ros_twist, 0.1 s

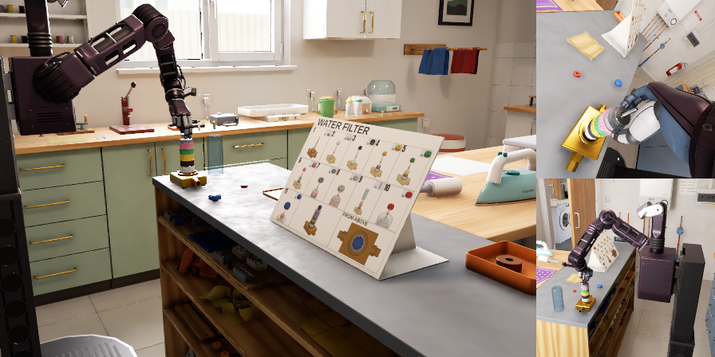R 452 -93 171, 0 0 -100, -7 -100 0, 39, tips 12 14 104, 20 66 106, 5 66 105, -9 34 50, -18 34 45. Base. Camera -122 -1652 419, 48 84 -24, 87 -50 -1

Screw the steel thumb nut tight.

twist: {linear: {x: 0.000, y: 0.000, z: 0.000}, angular: {x: 0.00, y: 0.00, z: 0.87}}
gripper: {position: 0.039}
thumb: {thumb_x: 0.000, thumb_y: 0.000, thumb_z: 0.000}
index: {index_x: 0.000, index_y: 0.000, index_z: 0.000}
middle: {middle_x: 0.000, middle_y: 0.000, middle_z: 0.000}
ring: {ring_x: 0.000, ring_y: -0.009, ring_z: 0.007}
little: {little_x: 0.008, little_y: -0.018, little_z: 0.017}
cmd_vel: {linear: {x: 0.000, y: 0.000}, angular: {z: 0.00}}
